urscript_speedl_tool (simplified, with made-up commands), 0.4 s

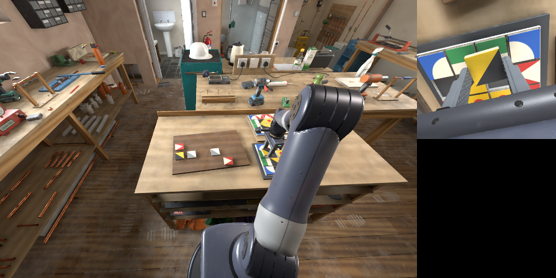R 317 603 487, 0 100 0, -11 0 99, 47. Base. Camera 674, 0 72 69, 100 0 0

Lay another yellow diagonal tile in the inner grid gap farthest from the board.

speedl(in_tool([-0.230, 0.004, -0.002, -0.01, 0.01, 0.06]), a=5)
rq_move(160)
set_base([0.000, 0.000, 0.000])
